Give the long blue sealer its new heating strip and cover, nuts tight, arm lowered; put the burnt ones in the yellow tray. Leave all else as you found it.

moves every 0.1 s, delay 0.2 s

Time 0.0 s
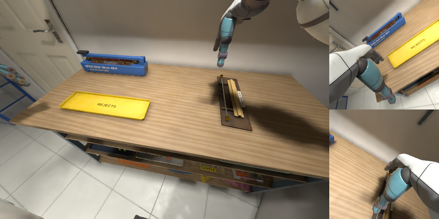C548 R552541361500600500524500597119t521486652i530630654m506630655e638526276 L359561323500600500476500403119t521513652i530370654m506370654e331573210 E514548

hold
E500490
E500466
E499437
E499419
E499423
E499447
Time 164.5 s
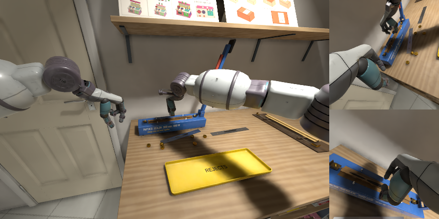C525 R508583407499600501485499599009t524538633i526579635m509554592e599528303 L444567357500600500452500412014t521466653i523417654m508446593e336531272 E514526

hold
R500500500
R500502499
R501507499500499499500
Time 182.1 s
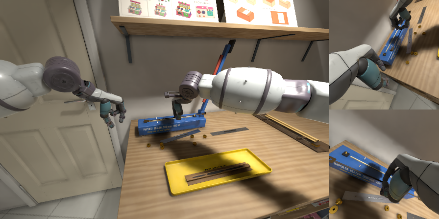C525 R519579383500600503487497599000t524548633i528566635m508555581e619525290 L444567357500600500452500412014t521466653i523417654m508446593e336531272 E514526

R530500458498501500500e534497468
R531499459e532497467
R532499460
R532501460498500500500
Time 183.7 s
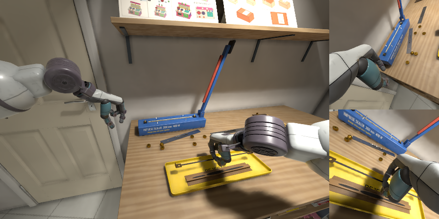C525 R556601335501600500490500600000t524548633i528566635m508555581e656538246 L444568358500600500452500412014t521466653i523417654m508446593e336531272 E514526

hold
R500501500
R499503500499500499500
R499505500
R499505500
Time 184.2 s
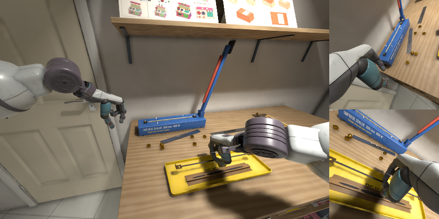C525 R556602335501600499490501600000t524548633i528566635m508555581e656539246 L444568358500600500452500412014t521466653i523417654m508446593e336531272 E514526

R499506500
R499506500499500500500e499500503
R499506500e500498502
R500505500
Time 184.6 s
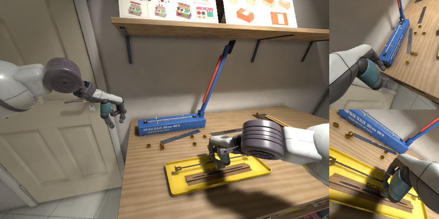C525 R556604335502600498490502600000t524548633i528566635m508555581e655539247 L444567357500600500452500412014t521466653i523417654m508446593e336531272 E514526

R500504500
R500506499
R500506499
R500506500
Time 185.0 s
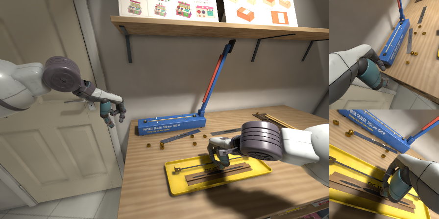C525 R556606335502600498491502600000t524548633i528566635m508555581e655539247 L444567357500600500452500412014t521466653i523417654m508446593e336531272 E514526

R500506500
R500506500
R500506500
R500505500
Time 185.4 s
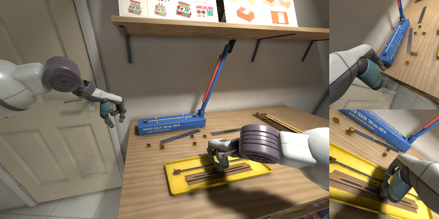C525 R556609334502600498491502600000t524548633i528566635m508555581e655540247 L444567357500600500452500412014t521466653i523417654m508446593e336531272 E514526

R500505500
R500500500
Rt502503499
hold
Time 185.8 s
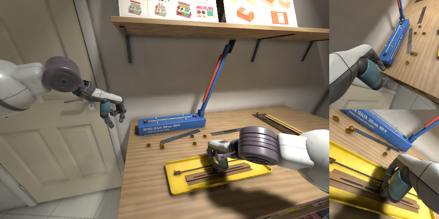C525 R556609335502600498491502600000t524548633i528566635m508555581e655541248 L444567357500600500452500412014t521466653i523417654m508446593e336531272 E514526

hold
hold
hold
Rt501502499i500498499
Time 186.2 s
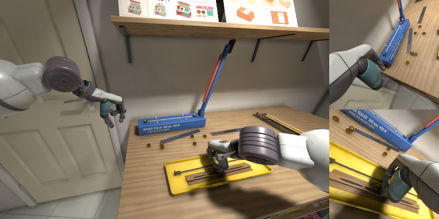C525 R555609335502600498491502600000t524548633i528566635m508555581e655541248 L444567357500600500452500412014t521466653i523417654m508446593e336531272 E514526

Rt500501500i500499500
Rt500499500i500501500
hold
Rt500498500i500501500
Ri500502500
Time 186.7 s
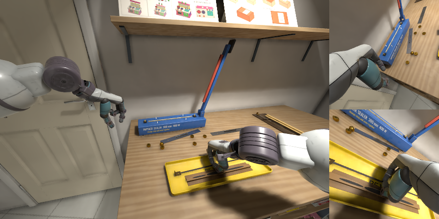C525 R555609335502600498491502600000t524548633i528567635m508555581e655541248 L444567357500600500452500412014t521466653i523417654m508446593e336531272 E514526

Rt500495500i499506500m500499503
Rt500495500
Rt500495500
Ri500503500
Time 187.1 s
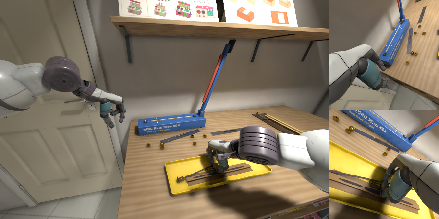C525 R555609335502600498490502600000t524545633i528570635m508555582e655541247 L444567357500600500452500412014t521466653i523417654m508446593e336531272 E514526

R500499500
R500493500
R501484501t501500501i500502501
R504474502500502500500t500502500i499500500m500500504
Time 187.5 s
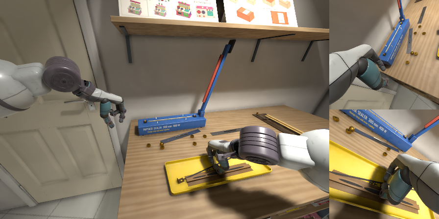C525 R555609334502600498491502600002t524541633i528573635m508554584e655541247 L444567357500600500452500412014t521466653i523417654m508446593e336531272 E514526

R508465504501505500500m500500506e501484496
R513457507501509500500t500502500m500500507e499478497
R518453511501511500500i500499500m500499504e500479496
R526456515501513500500m500500503e500482495
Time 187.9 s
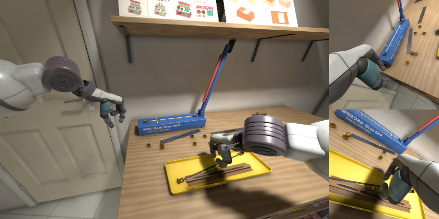C525 R558597336501600499495501600001t524543633i527574635m508554588e656534246 L444567357500600500452500412014t521466653i523417654m508446593e336531272 E514526

R534467518501514500500e502487493
R542478523501514499500e503492492
R547492525501513499500e503499492
R549498527501512500500e503501493
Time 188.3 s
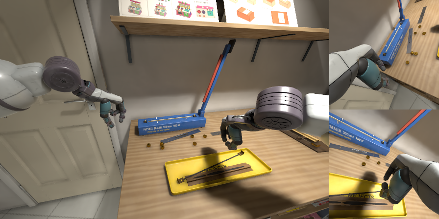C525 R570580342501600500515500599000t524544633i527573635m508554592e657528242 L444567357500600500452500412014t521466653i523417654m508446593e336531272 E514526

R550499527501512500500 L500500500
R549499526502513499500
R548500525502513499500
R545500524502511499500e499500502
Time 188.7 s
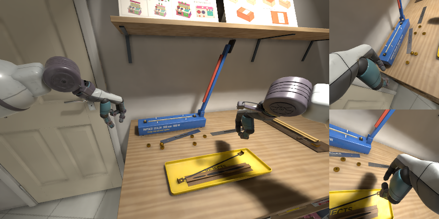C525 R591579354500600501533499595000t524544633i527573635m508554592e658530240 L444567357500600500452500412014t521466653i523417654m508446593e336531272 E514526

R542500522501510499500
R534499519501509499500
R526500515501507499500
R518500510501504499500
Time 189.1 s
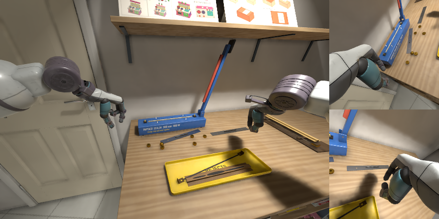C525 R609578364501600502548498588000t524544633i527573635m508554592e657530241 L444567357500600500452500412014t521466653i523417654m508446593e336531272 E514526

R511500506501503499500
hold
hold
hold
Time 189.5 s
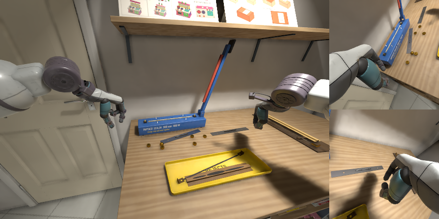C525 R616578368502600503553497585000t524544633i527573635m508554592e657531242 L444567357500600500452500412014t521466653i523417654m508446593e336531272 E514526

R500500500
hold
R500500499 B500499501
R500500497 L500500501500501500500 B501497503
R501500495500501500500 B502495505
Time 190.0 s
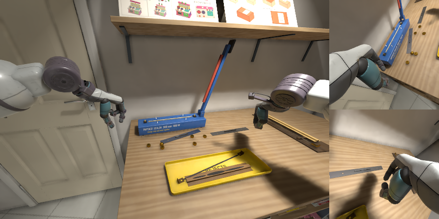C525 R616578368502600503553497585000t524544633i527573635m508554592e657531241 L444567357500600500452500412014t521466653i523417654m508446593e336531272 E514526

R502501494 L502500502500501500500 B502493506
R502501493500502500500 L502500503500502500500 B502491507
R502500492 L501500502500502500500 B503490509
R502499490500502500500e502497494 L501500502500502500500 B503489511
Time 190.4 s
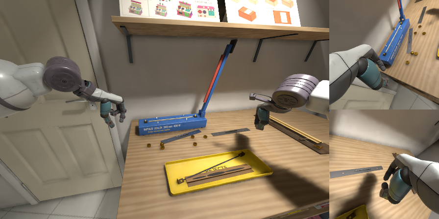C525 R616578365502600503554496584000t524544633i527573635m508554592e658531240 L444567358500600500450500414014t521466653i523417654m508446593e336531272 E514526

R501500489500502500500e503496492 L501500503500502500500 B504487512
R501500488500503500500 L501500504500503500500 B504486513
R502501487500503500500 L502500504500503500500 B504485513
R502500487500503500500 L502500504500503500500 B504485514
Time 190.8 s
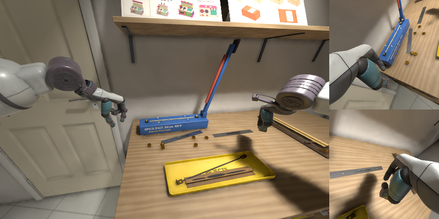C525 R617578360502600503557496582000t524544633i527573635m508554592e659530236 L444567359500600500447500415014t521466653i523417654m508446593e337530273 E514526

R501500487499503500500 L501500504500503500500 B505484514
R500500487499503500500 L501499504500503500500 B505484514
R501500488500503500500 L502500505 B505484514
R501501487500503501500 L502500504500502500500 B504485514
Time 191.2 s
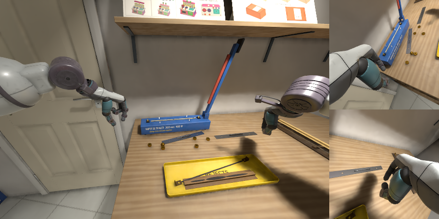C525 R617578355503600503561496579000t524544633i527573635m508554592e660530233 L445566361500600500443500418014t521466653i523417654m508446593e337530274 E514526

R501500487 L502500503500503500500 B504486514
R500499488499502500500 L501500502500503500500 B504487513
R499499490500502500500 L500500503500502500500 B504487511
R500501492500502500500 L501501504500502500500 B503489510
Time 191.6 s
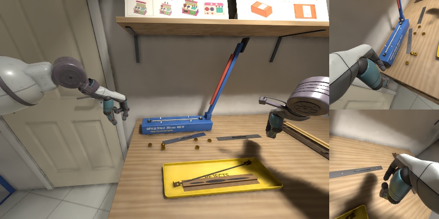C525 R618578350502600503564496577000t524544633i527573635m508554592e662531229 L446566362500600500440500420014t521466653i523417654m508446593e338529276 E514526

R501501492500502500500 B503490509
R500500493 L501500501500501500500 B502492507
R499499495499501500500 L500500501500501500500 B502494506
R499499497499501500500 L500500501500501500500 B501496504
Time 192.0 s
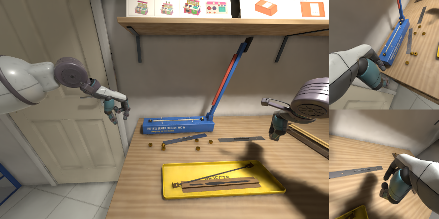C525 R618578346502600503566496575000t524544633i527573635m508554592e662532226 L446567363500600500438500421014t521466653i523417654m508446593e338528276 E514526

R499499499 B501497502
R500500499
hold
L500500500
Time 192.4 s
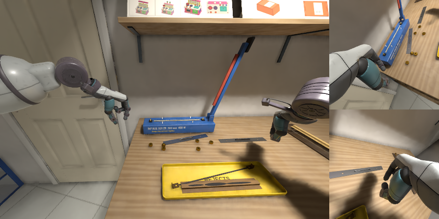C525 R618578345502600502566497575000t524544633i527573635m508554592e662532226 L446567364500600500438500422014t521466653i523417654m508446593e339528276 E514526

hold
hold
hold
R507500502500502500500t500499500i500501500
R515500504500505500500
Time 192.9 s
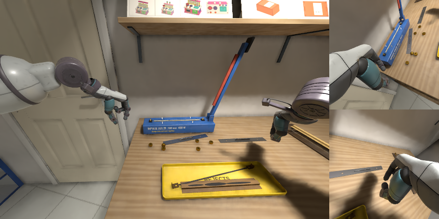C525 R618578345502600502566497575000t524544633i527573635m508554592e662532226 L446567364500600500438500422014t521466653i523417654m508446593e339528276 E514526

R525501506500507499500
R532502508500509499500
R541502510501512499500e500500501
R548501511501514499500e499498503
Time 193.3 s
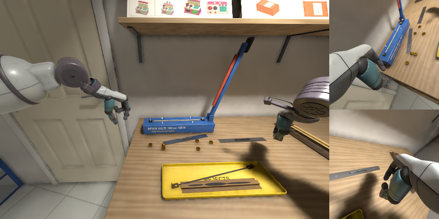C525 R626578347503600502572496570001t524543633i527574635m508554592e662532226 L446567364500600500438500422014t521466653i523417654m508446593e339528276 E514526

R551501512500515498500e498499506
R552501513500516498500e498500508
R552502513501516498500e497500510
R552502513501516498500e496501514
